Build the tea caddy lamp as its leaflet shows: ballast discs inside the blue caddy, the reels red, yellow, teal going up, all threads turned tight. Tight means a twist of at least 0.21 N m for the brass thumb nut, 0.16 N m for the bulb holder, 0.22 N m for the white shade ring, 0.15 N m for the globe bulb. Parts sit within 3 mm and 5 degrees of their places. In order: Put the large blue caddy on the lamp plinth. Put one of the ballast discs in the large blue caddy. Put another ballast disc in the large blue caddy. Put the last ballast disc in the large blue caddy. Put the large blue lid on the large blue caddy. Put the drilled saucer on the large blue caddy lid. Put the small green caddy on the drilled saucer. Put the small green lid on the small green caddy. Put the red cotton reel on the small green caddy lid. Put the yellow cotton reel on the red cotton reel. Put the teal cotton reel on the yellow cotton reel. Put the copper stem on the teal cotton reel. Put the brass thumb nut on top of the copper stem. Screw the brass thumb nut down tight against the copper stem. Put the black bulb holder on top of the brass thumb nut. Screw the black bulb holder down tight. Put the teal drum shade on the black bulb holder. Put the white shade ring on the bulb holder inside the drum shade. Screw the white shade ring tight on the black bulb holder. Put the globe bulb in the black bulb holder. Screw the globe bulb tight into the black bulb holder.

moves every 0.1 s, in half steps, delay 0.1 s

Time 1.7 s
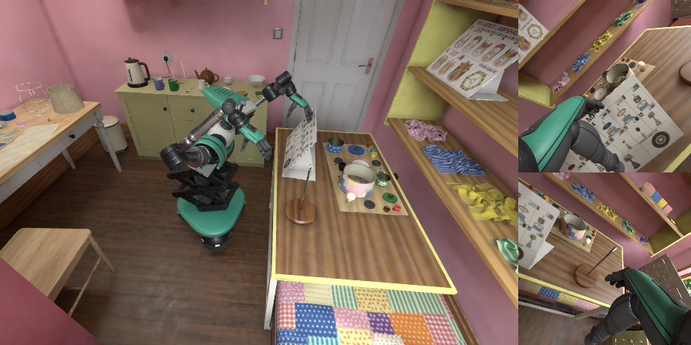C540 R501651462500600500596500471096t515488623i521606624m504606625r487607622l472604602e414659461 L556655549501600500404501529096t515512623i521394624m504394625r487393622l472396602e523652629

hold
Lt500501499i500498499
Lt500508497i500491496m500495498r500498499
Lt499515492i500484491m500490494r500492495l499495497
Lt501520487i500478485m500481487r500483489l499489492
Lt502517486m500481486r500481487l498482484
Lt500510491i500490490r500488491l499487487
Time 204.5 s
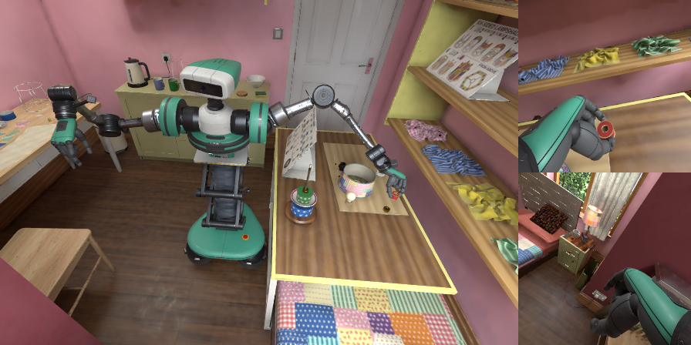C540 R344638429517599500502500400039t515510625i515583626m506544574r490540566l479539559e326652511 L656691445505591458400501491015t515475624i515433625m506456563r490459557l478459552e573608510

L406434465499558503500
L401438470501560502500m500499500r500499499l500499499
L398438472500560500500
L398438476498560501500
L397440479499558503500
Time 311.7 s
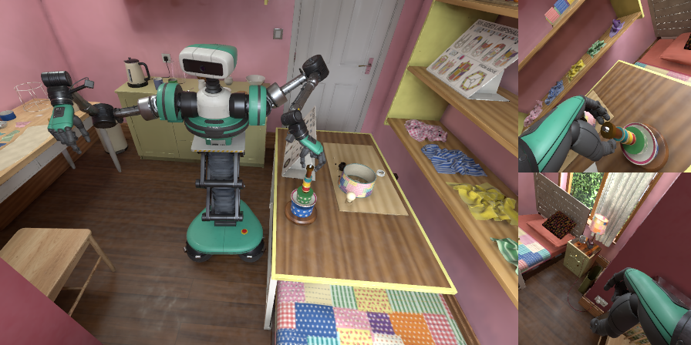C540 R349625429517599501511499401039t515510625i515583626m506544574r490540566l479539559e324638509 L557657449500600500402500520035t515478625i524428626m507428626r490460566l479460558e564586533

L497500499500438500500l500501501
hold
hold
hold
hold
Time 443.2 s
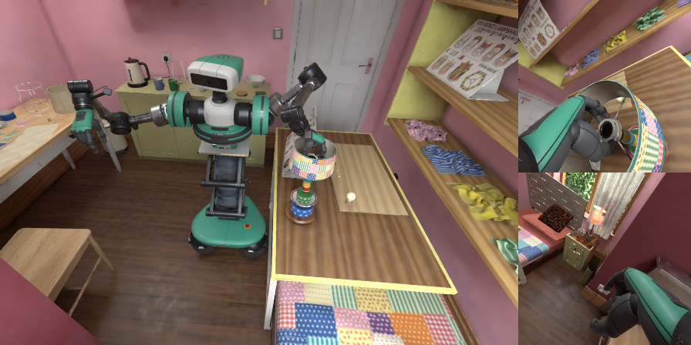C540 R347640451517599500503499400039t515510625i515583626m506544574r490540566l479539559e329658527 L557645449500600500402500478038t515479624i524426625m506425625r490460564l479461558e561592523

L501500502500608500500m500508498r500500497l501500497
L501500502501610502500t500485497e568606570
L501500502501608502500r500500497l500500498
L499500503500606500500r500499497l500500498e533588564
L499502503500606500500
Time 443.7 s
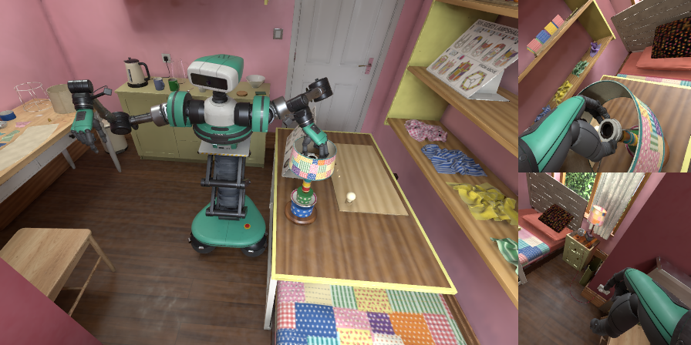C540 R347640451517599500503499400039t515510625i515583626m506544574r490540566l479539559e329658527 L557645449499600500424499565037t516480624i524427625m506427625r490460560l479461555e577613540

L501500502501608502500t499484496r500499498l500499498
L501500502503610501500
L501502502501610502500
L503502501501610502500t500485497r500499499l500499499
L503500501501612502500
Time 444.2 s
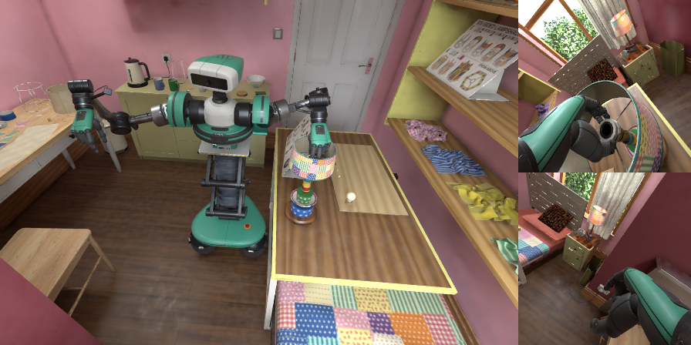C540 R347640451517599500503499400039t515510625i515583626m506544574r490540566l479539559e329658527 L557645449500600500507500600037t515479624i524427625m506426625r490459557l479460552e580627549

L503500501500612500500
L502500499500608500500r499499499l500499499
L502500499500576500500
L502500499502536499500
L503500501
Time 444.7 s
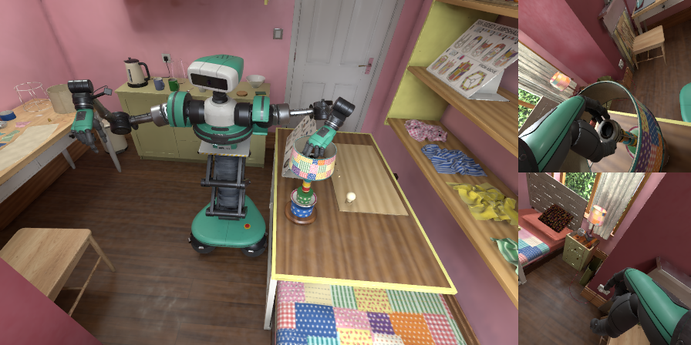C540 R347640451517599500503499400039t515510625i515583626m506544574r490540566l479539559e329658527 L557645449499600499581501558037t516480624i524427625m506427625r490458556l478458551e583636534

hold
hold
L503500501500500500500
Lt499487498i499506499m500506499r500499500
L503500501500498500500t499494499i499503499m500502499
L503500501502492499500t500501500i500499500m500500499r500501500
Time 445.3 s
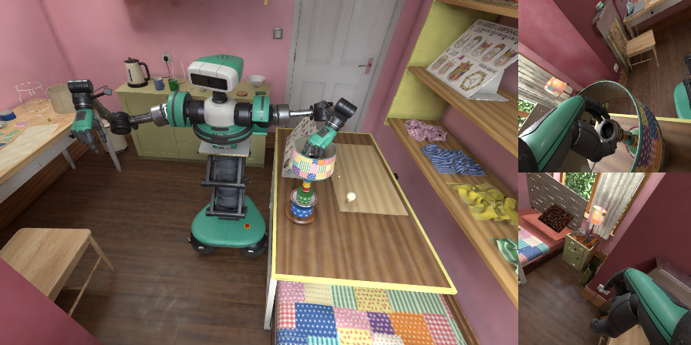C540 R347640451517599500503499400039t515510625i515583626m506544574r490540566l479539559e329658527 L557645449500600500584500555038t516479624i524427626m506427625r490457556l478458551e584636533

L501500502502462499500m500499500r500501500
L500500500499428498500t500502500i500499500m500499500
L499500503499402498500t500502500i500498500m500498500
L497500504499392498500t501503500i500498500m500497500
L498500501499388498500i500498500
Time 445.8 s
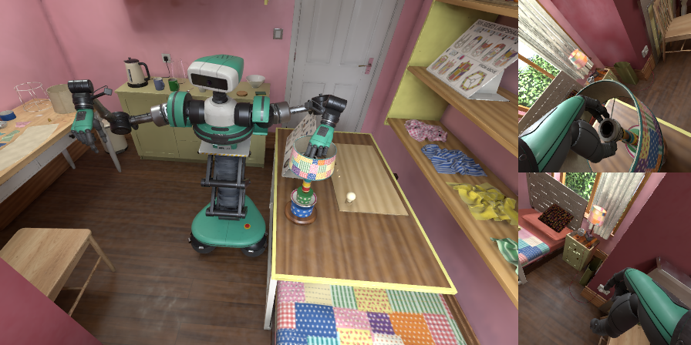C540 R347640451517599500503499400039t515510625i515583626m506544574r490540566l479539559e329658527 L557646449500600501546499589044t515482624i525423626m506423625r490458556l478458551e582632543

L497500499497388499500e483458528
L499500498497390499500t500501500m500501500r500500501l500500501
L499498498497390499500t499500500m500501500r500501502l500502504
L499498498499392498500r500501506l500501503
L497498499499392498500i499501500r500501505l501501504e488446433
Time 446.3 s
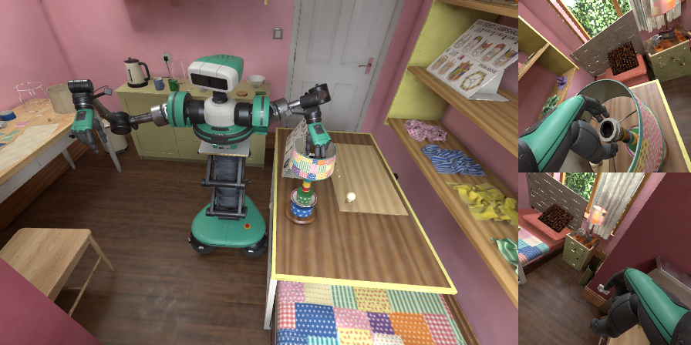C540 R347640451517599500503499400039t515510625i515583626m506544574r490540566l479539559e329658527 L557645449500600500454500589046t516484624i524422626m506423625r490459557l478459553e579621548

L499500498499392498500
L499500498499392498500r500500502l501502504e453404432
L499500498499392498500r500500502e424380437
L496500497499390498500r500500502l501501503e411386435
L496498497499390498500r500500502
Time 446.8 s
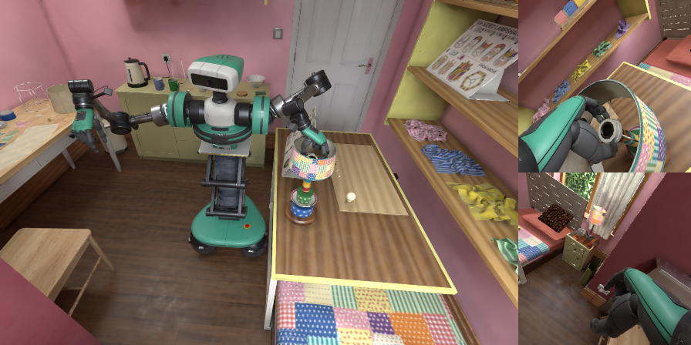C540 R347640451517599500503499400039t515510625i515583626m506544574r490540566l479539559e329658527 L557645449500600500401500516046t515484624i524423626m506423625r490460563l479461558e570601532

L498500496498392501500r500500502l500500501e445462421
L504500498500420500500r500500502
L504502500500462500500
Lm501500500
L499498503
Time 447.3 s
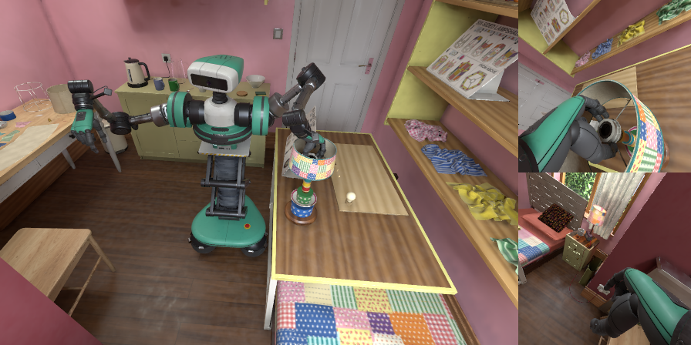C540 R347640451517599500503499400039t515510625i515583626m506544574r490540566l479539559e329658527 L557646448500600500412501453046t515484624i524423626m506423625r490460566l478461559e557590517

L498498501500500500500
hold
hold
L502500499500504500500t500496500i500504500m500504500
L501500502500506500500t500495500i500505500m500505500
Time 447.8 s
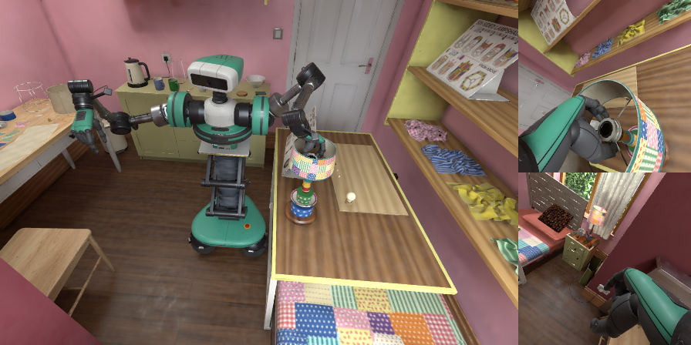C540 R347640451517599500503499400039t515510625i515583626m506544574r490540566l479539559e329658527 L557645449500600500412501453046t515484624i524423626m507422625r490460566l478461559e557590517

L501500502498508501500t500495500i500506500m499500500
L500500500498512501500t500495500i500500499m500499500
L500500500501540502500t500497499i500503499m500503499
L498500501503574501500t500491498i499506499m500506499r500500498l501499498
L499500503501598502500t500486497i499509499m500509498r500500497
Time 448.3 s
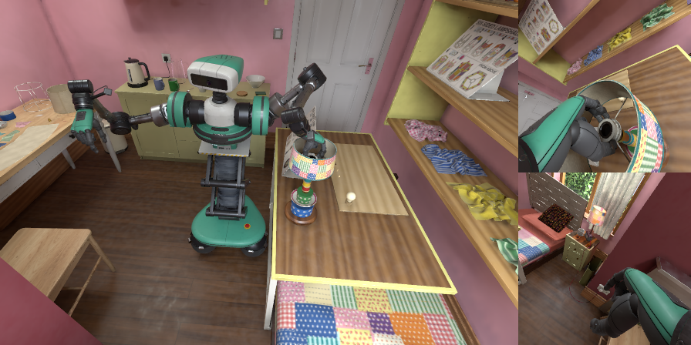C540 R347640451517599500503499400039t515510625i515583626m506544574r490540566l479539559e329658528 L557646449500600500404500472039t516479624i524426625m507424625r490460566l478461559e559591520

L500500504500606500500t500485497i499509499l501499497
L502500504500608500500i499509498m500508498r500500497
L502500504500610500500r500500497l500500498e565606569
L502500504501608502500l500500498e546592571
L502500504501608502500t498484497r500500497l500500498e525572571
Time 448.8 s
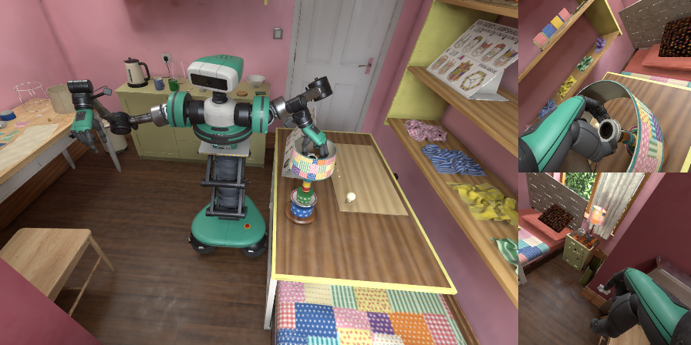C540 R347640451517599500503499400039t515510625i515583626m506544574r490540566l479539559e329658527 L557646449500600500419500559037t517479624i524428625m507426625r490460561l479460556e575609537

L502500504501608502500
L502502504500610500500r500499497l500499498
L504502503500610500500
L504500503501610502500
L504500500501610502500r500499498l500499498
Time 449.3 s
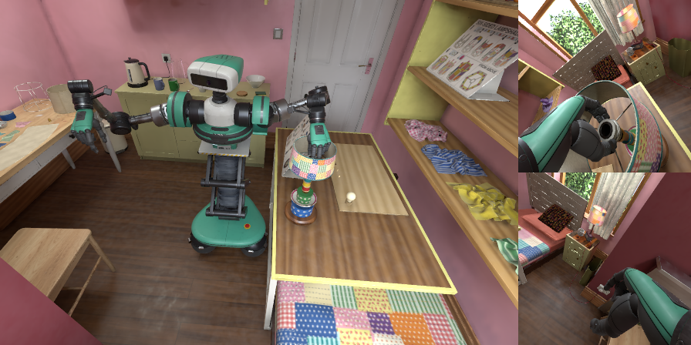C540 R347640451517599500503499400039t515510625i515583626m506544574r490540566l479539559e329658527 L556645449501600500500500600037t516479624i524427625m507426625r490459558l478459553e579624550

L504502500501610502500
L504500500501610502500
L506500499501606502500
L505500497501574502500
L504500498501534502500
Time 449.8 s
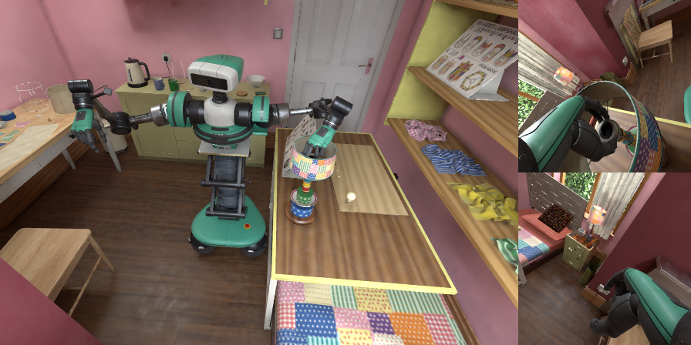C540 R347640451517599500503499400039t515510625i515583626m506544574r490540566l479539559e329658527 L557646449501600499579500561037t516479625i524427625m507426625r490458556l478458551e583634537

hold
Lt497485496r499499499
hold
hold
L504500498501496502500t499491498i500504499m500504499
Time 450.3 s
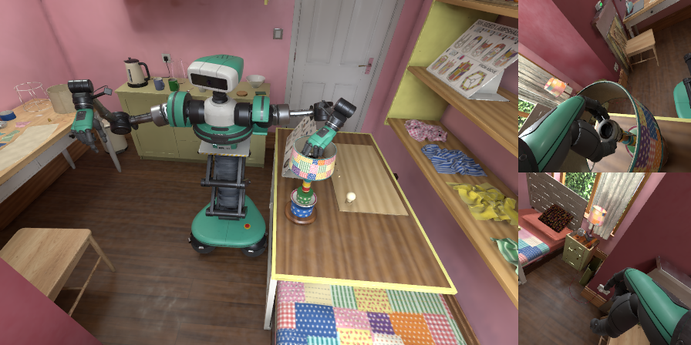C540 R347640451517599500503499400039t515510625i515583626m506544574r490540566l479539559e329658527 L557646449500600499584500555037t516479624i524427625m507426625r490457556l478458551e584636533

L504500498501488502500t500499500i500501500m500501500
L502500499502456499500t500501500i500499500m500499500r501500500
L502500499502420499500t500501500i499498500m500498500
L501500502500396500500t500501500i499497500m500497500e482448588
L499500503499390498500t501502500i500498500m500497500
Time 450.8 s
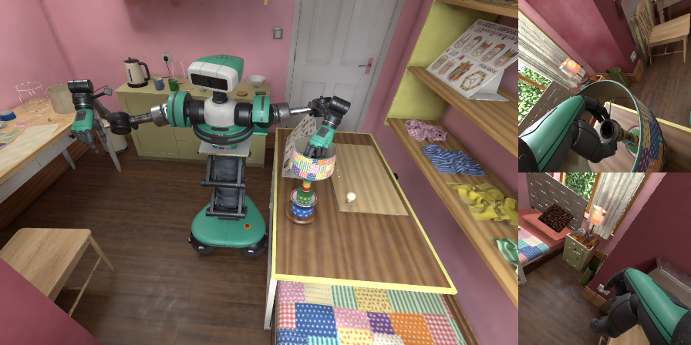C540 R347640451517599500503499400039t515510625i515583626m506544574r490540566l479539559e329658527 L557646449500600501559499581042t516482624i524425625m507424625r491457556l478458551e583633540

L499500503499390498500i500498500m500499500
L498500501497390499500
L499500498497388499500e480444504
L499498498499388498500t499501500i500501500r500502502l500501502
L499498498499388498500r499502506l500501503
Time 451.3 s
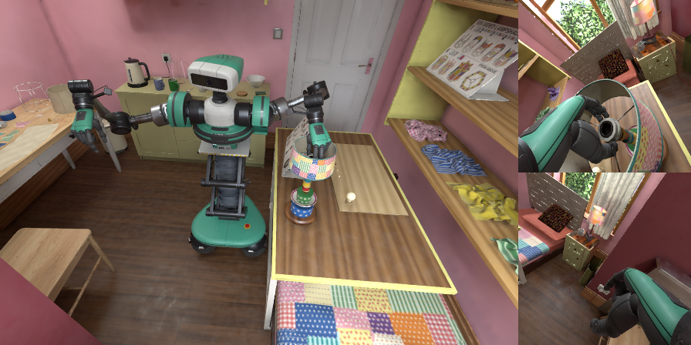C540 R347640451517599500503499400039t515510625i515583626m506544574r490540566l479539559e329658527 L557646449500600500468500595045t517483624i523423625m507423625r491457556l478458551e577619551

L499498498499390498500i500500501l501503504e470420441
L499500498497390499500t499500500i500499500l501501505
L499500498497390499500r500500502l500500503e440404428
L499500498499390498500r500500502l500500503
L498500496500390500500r500500502l500501503
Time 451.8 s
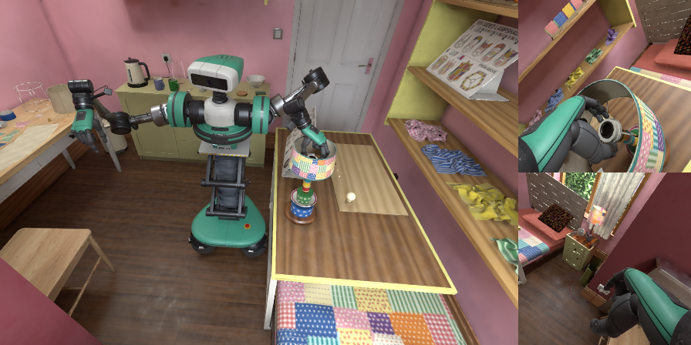C540 R347640451517599500503499400039t515510625i515583626m506544574r490540566l479539559e329658527 L557646449500600500404500528046t515484624i524423625m507423625r490460562l478460557e569599537

L498500496500390500500r500500502
L501500497497398499500r500500502e463480420
L502500499499432498500r500500502
hold
Lm499501500
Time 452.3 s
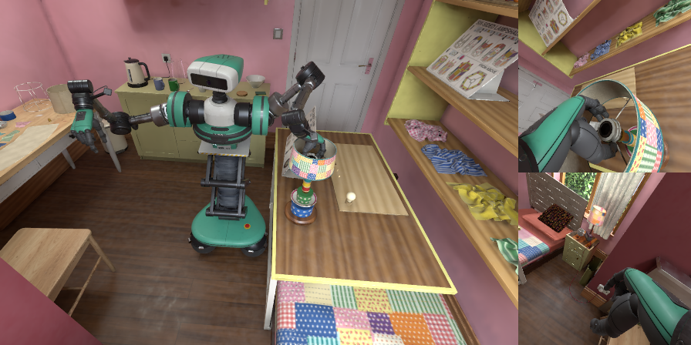C540 R347640451517599500503499400039t515510625i515583626m506544574r490540566l479539559e329658527 L557646448501600500412501453046t515484624i524422625m507422625r490460565l478461559e557589518

hold
hold
L500500500501502502500t500495500i500504500m500505500
L500500500501506502500
L501500502498508501500t500495500i500504500m501500500
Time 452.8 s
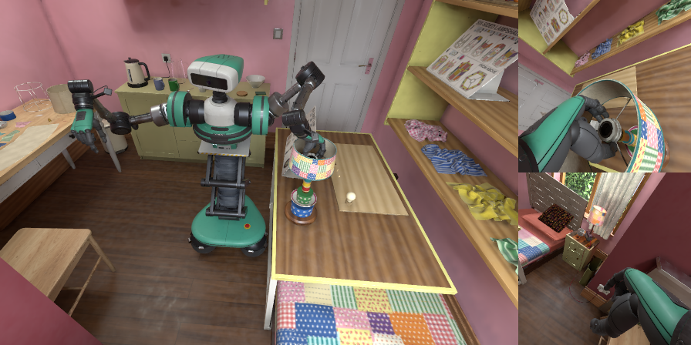C540 R347640451517599500503499400039t515510625i515583626m506544574r490540566l479539559e329658527 L557646449500600501411500454042t515482624i524424625m506424626r490460566l478461559e556589517

L500500500498514501500t500499500i500499500m500499500
L500500500500540500500t500495499i500502500m500504499
L500500500500572500500t500489498i500505499m500508498r500500497l501499498
L501500502500596500500t500485497i499509499m500510498
L501498502501606502500i499507499r500500497l501499497
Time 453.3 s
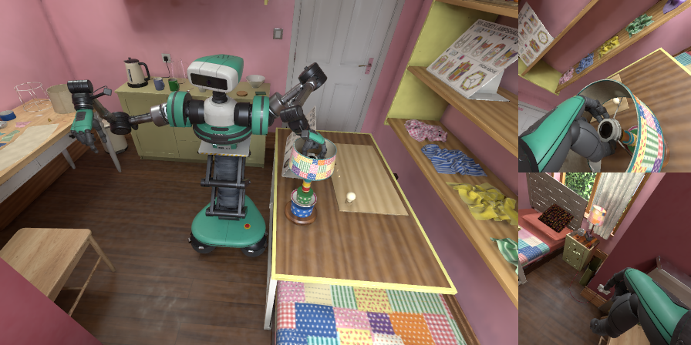C540 R347640451517599500503499400039t515510625i515583626m506544574r490540566l479539559e329658527 L557646449500600500401500488039t516479624i524426625m506425625r490460564l479461558e561591523

L501498502501610502500t500484497i499507499m500509498r500500497
L501500502500610500500l501500498e566606571
L501500502500610500500r500500497l500500498e551604568
L501500502500610500500l500500498
L501500502501610502500r500499497l500500498e516564562
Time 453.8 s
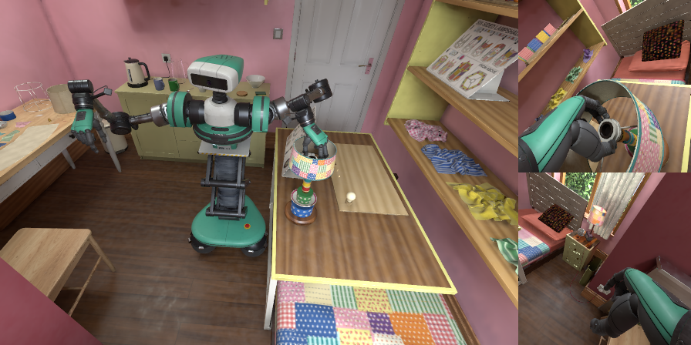C540 R347640451517599500503499400039t515510625i515583626m506544574r490540566l479539559e329658527 L557646449500600500432500573038t516479624i524427625m506426625r490460560l479460555e577613541

L501500502500610500500
L502500504500610500500r500499497l500499498
L503500501500610500500
L503500501501610502500
L503500501501610502500r500499499l500499499
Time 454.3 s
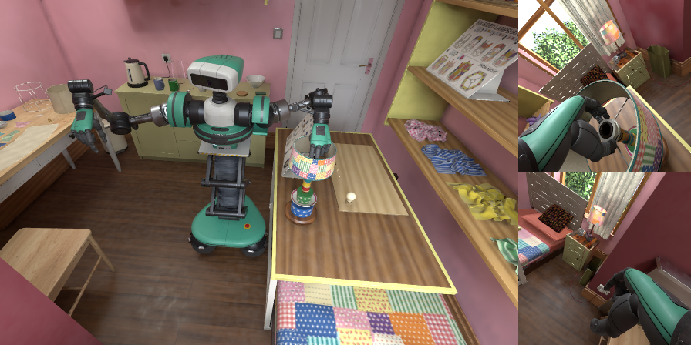C540 R347640451517599500503499400039t515510625i515583626m506544574r490540566l479539559e329658527 L557646449500600500520500598038t516479625i524427625m506426626r490459557l478459552e580627550

L504500500501612502500
L504500498500604500500
L502500499500570500500
hold
hold
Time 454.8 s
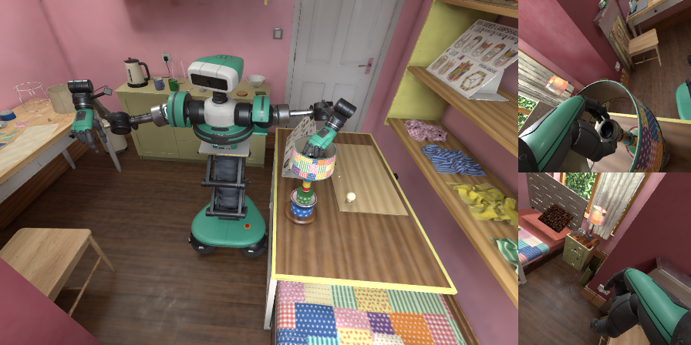C540 R347640451517599500503499400039t515510625i515583626m506544574r490540566l479539559e329658527 L557646449499600499583501555037t517479625i524426625m506426626r490458556l478458551e583636534

hold
L503500501502496499500t499492499i500503500m500504499
L503500501502488499500t501500500i500500501m500501500
L501500502501452497500t500501500i500499500m500499500
L500500500499412498500t500502500i500499500m500499500
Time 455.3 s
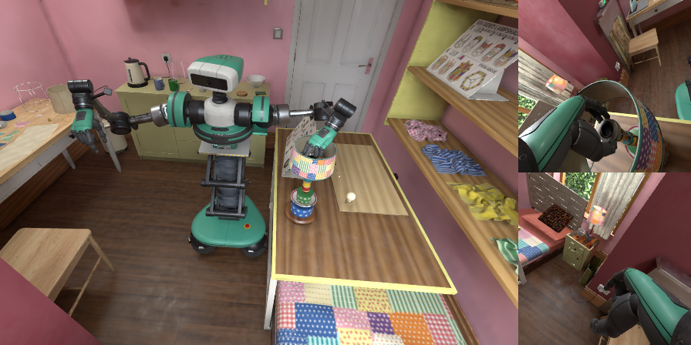C540 R347640451517599500503499400039t515510625i515583626m506544574r490540566l479539559e329658527 L557646449500600500580500560040t517480625i524425626m506425626r490458556l478458551e583636534

L499500503499388498500t500502500i500498499m500498500
L497500504499380498500t501502500i500497500m500497500
L498500501499378498500e481452545
L497500499497378499500
L499498498496378497500t500501500i499501500
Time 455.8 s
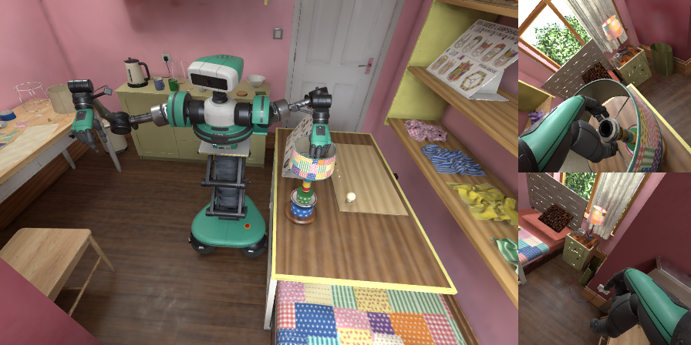C540 R347640451517599500503499400039t515510625i515583626m506544574r490540566l479539559e329658528 L557646449500600501496499600046t517483625i524422626m506422626r490458556l478458551e580626550

L499498498498380496500t499501500r500502503l500502504
L498498496498386496500r500502506l500501503e496460422
L499498498499394498500t498500500m500501500r500501505l501503504e480438426
L499500498499422498500r500500503l501501504
L499498498499460498500r500500502l501501504
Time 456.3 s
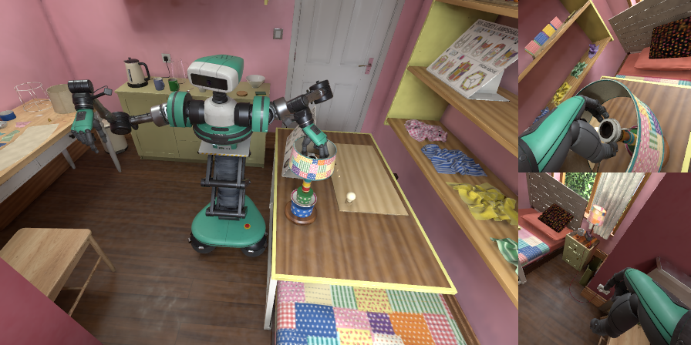C540 R347640451517599500503499400039t515510625i515583626m506544574r490540566l479539559e329658528 L557646449500600500415500553046t516484625i523423626m506422626r490460561l478461555e577613538

L498500501r500500502
Lr500500502l500500502
Lr500500502
Lr500500502
Lt500499500i500501500m500501500r500500502
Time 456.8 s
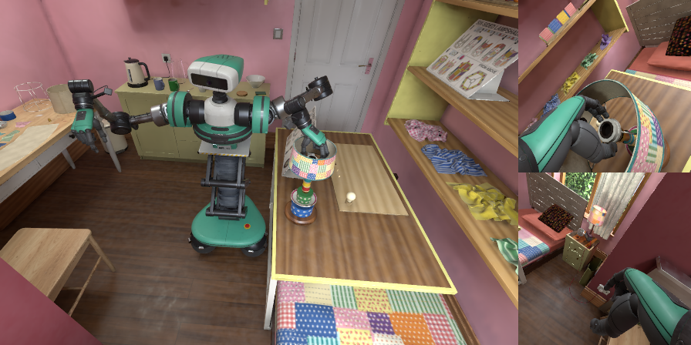C540 R347640451517599500503499400039t515510625i515583626m506544574r490540566l479539559e329658527 L557646449500600500411500545046t515484625i523423626m506423626r490460564l479461559e574608535

L500500500500502500500t500495500i500505500m500506500
L500500500501504502500
L501500502501506502500t500495500i500505500m500501500
L500500500500508500500t500495499i500503499m500504498
L498500501500512500500t501486497i499507498m500508497r500500498l500499498
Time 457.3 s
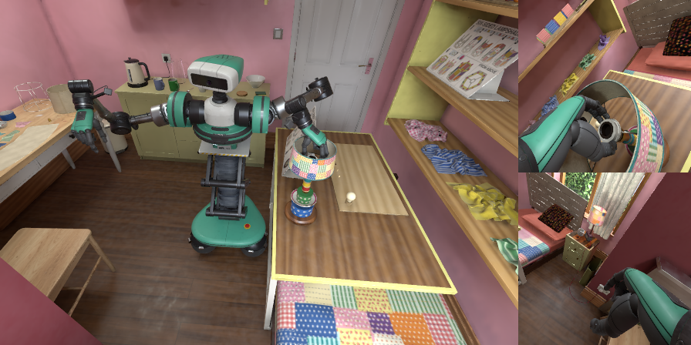C540 R347640451517599500503499400039t515510625i515583626m506544574r490540566l479539559e329658527 L557646449500600500412500547040t515481625i524426626m506425626r490460566l479461559e575609535

L498500501500516500500t501478494i499510497m500512496r500500497l501500497
L499500503500524500500t500483496i499508499m500509498l501499497
L501500502500532500500r500500497l501499497
L501500502500536500500r500500497
L501502502500536500500t499483496i499509498m500510497l500500498
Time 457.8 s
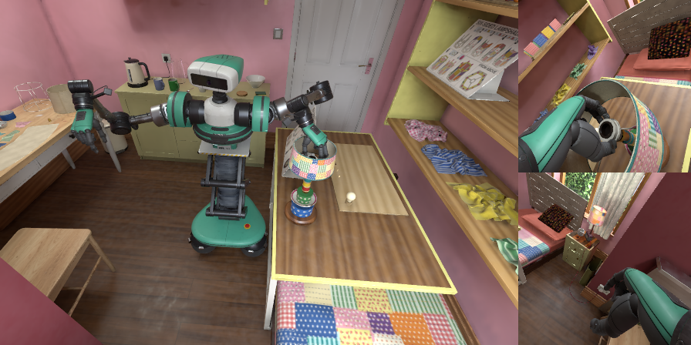C540 R347640451517599500503499400039t515510625i515583626m506544574r490540566l479539559e329658527 L557646449500600500423500564037t516479624i523427625m506426625r490460562l479460555e577614538

L501502502501536502500t499484496m500509497r500500497l500500498
L501504502501536502500l500500498
L501504502501536502500t499482495i499509498m500510497r500499497l500499498
L501504502500538500500t499479495i499510498m500511497l500499498
L501504502500538500500t499476494i499512498m500512497
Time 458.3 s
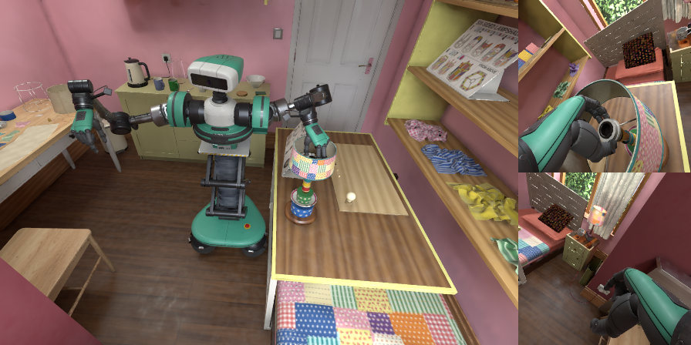C540 R347640451517599500503499400039t515510625i515583626m506544574r490540566l479539559e329658527 L557646449500600500446500584037t517479624i523427625m506427625r491459558l479459552e579620544

L500504500500538500500t497477494r499499498l500499499
L500504500503530501500
L500504500503522501500t496477494r499499499
L500504500501516502500
L500504500500514500500
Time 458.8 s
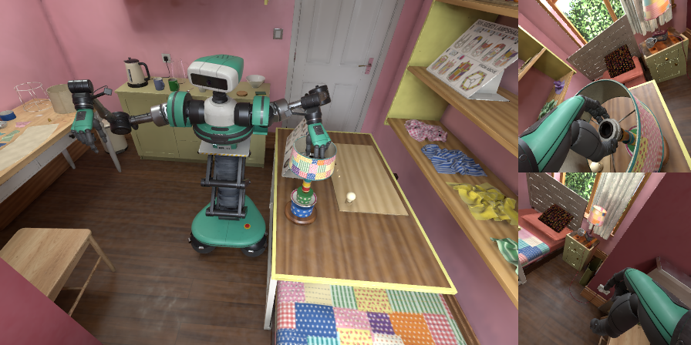C540 R347640451517599500503499400039t515510625i515583626m506544574r490540566l479539559e329658527 L557646449500600500469500595036t519479624i523427625m505427625r490458556l478458551e579623548

L500504500500514500500t494477494m501511497r500499499
L500504500503514501500
L500500500500498500500
hold
Lt493477494
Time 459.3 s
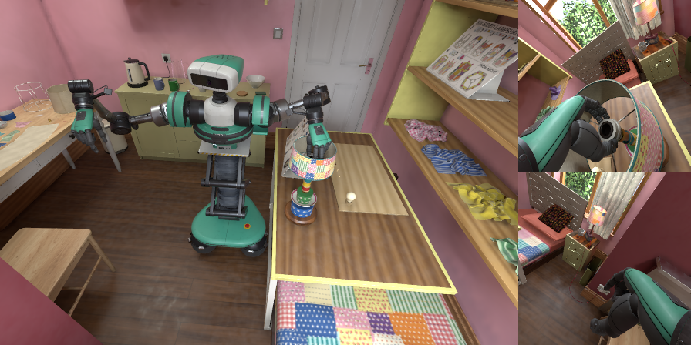C540 R347640451517599500503499400039t515510625i515583626m506544574r490540566l479539559e329658527 L557646449500600499474501597037t518479624i523427625m506427625r490457556l478458551e579624549

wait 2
Lt496480495i499510498m500509497
Lt497492498i500504499m500504499
Lt500501500i500499500m500499500
L502500499t500501500i500499500
L502500499500502500500t499502500i500498500m500498500
Lt499502500i500498500m500498500
Lt499504500i500496500m500496500r500500501
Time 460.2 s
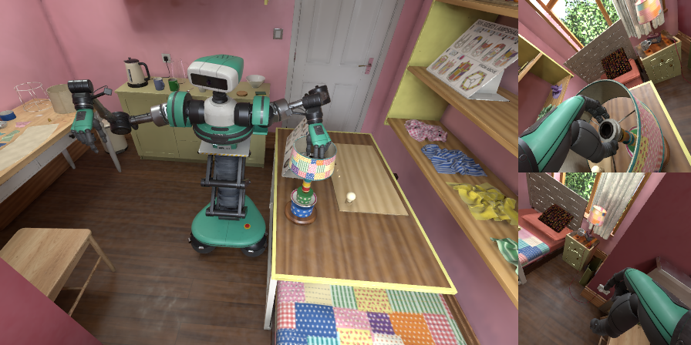C540 R347640451517599500503499400039t515510625i515583626m506544574r490540566l479539559e329658527 L557646449501600499474501596042t518482624i524425625m506425625r490457556l478458551e579623549

Lt498510500i500491500m500491500r500503503l500500503
Lt498510500i500490500m500490500r500502506l501502505
Lr500501504l501503504
Lt499503500r500500506l501502504
Ll500500503
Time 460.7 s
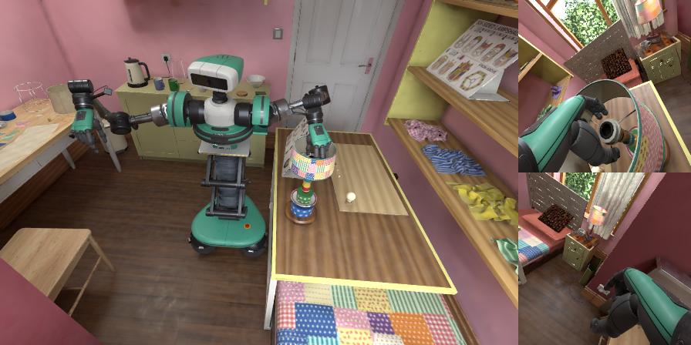C540 R347640451517599500503499400039t515510625i515583626m506544574r490540566l479539559e329658527 L557646449501600499474501597063t516493624i524414625m506414625r490460561l479460556e579623549

Lr500500504l500500503
hold
L498498501
L498480501l500500501
L500456500
L505428502
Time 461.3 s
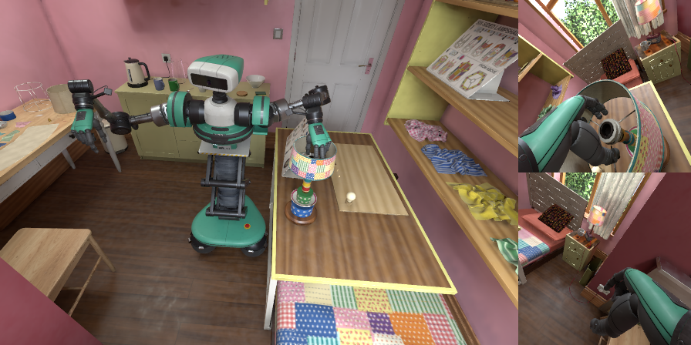C540 R347640451517599500503499400039t515510625i515583626m506544574r490540566l479539559e329658527 L557645449501600499474501597064t515493624i524414625m506414625r490460566l479461559e579623549

L513410507
L530402522
L550406537500502500500
L573422553
L588442564500502500500
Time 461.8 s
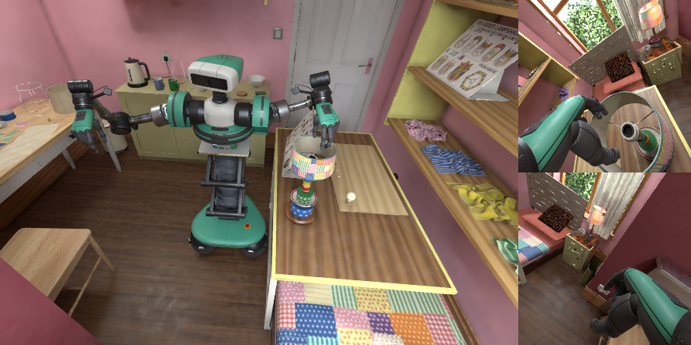C540 R347640451517599500503499400039t515510625i515583626m506544574r490540566l479539559e329658527 L562624453500600499474501597064t515493624i524414625m506414625r490460566l478461560e580623544

L598462570500502500500
L600476570502504499500
L600484570
L600488570502502499500
L591492566
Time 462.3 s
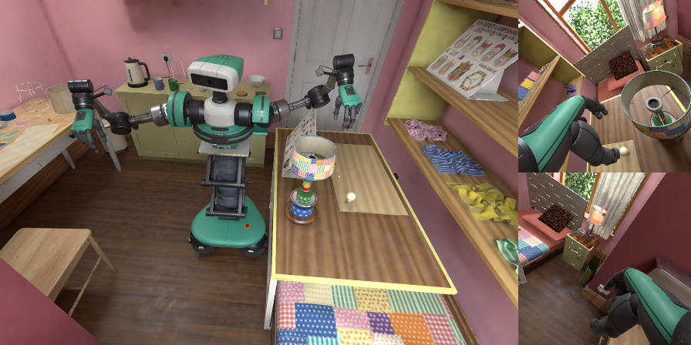C540 R347640451517599500503499400039t515510625i515583626m506544574r490540566l479539559e329658527 L586614469500600499477501597064t515493624i524414625m506414625r490460566l478461560e579625553

L580496559
L561498544502502499500
L545498532
L526498518
hold
